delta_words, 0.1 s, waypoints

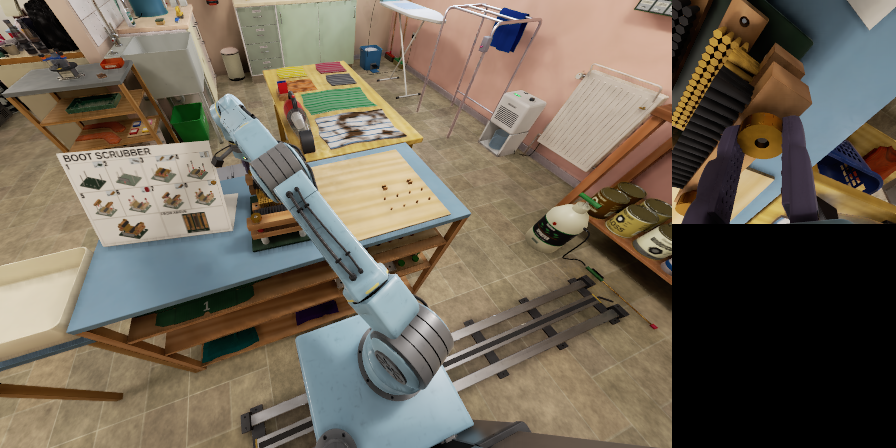R -298 516 647, -1 100 -1, -90 0 43, 27. Base. Head -19 52. Camera 665, 0 78 62, 100 0 0

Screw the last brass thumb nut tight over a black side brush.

R right 0 ccw 1 open 12 B500501500 E497499
